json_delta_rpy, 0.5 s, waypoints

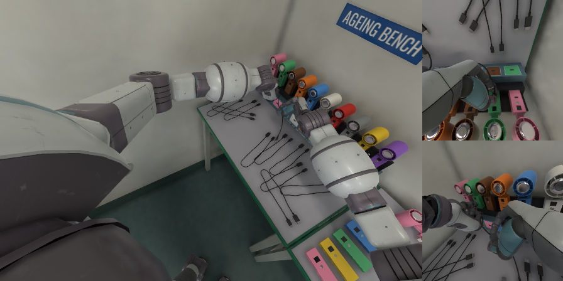R 808 101 109, 18 68 -71, 97 -25 1, 0, tips 25 47 134, 30 62 135, 9 56 79. L 951 182 133, 99 -7 -11, 12 23 96, 0, tips 20 -49 152, 32 -67 155, 9 -56 79. Base. Camera 105 40 743, 48 31 -82, 54 -84 0

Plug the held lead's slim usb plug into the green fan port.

{"right": {"position": {"x": 1.0, "y": -0.6, "z": -1.9}, "rotation": {"roll": 0.0, "pitch": 0.1, "yaw": 0.0}, "thumb": {"thumb_x": 0.1, "thumb_y": 10.2, "thumb_z": -4.8}, "index": {"index_x": 0.5, "index_y": -9.4, "index_z": -6.0}, "middle": {"middle_x": 0.0, "middle_y": -0.3, "middle_z": 0.3}}, "left": {"position": {"x": 5.9, "y": -4.1, "z": -1.0}, "rotation": {"roll": 0.6, "pitch": -0.5, "yaw": -0.5}, "thumb": {"thumb_x": 3.3, "thumb_y": -18.8, "thumb_z": -7.0}, "index": {"index_x": -2.9, "index_y": 21.0, "index_z": -9.2}, "middle": {"middle_x": 0.0, "middle_y": -0.1, "middle_z": 0.0}}, "base": {"forward": 0.1, "left": 0.0, "turn_left": 0.0}}
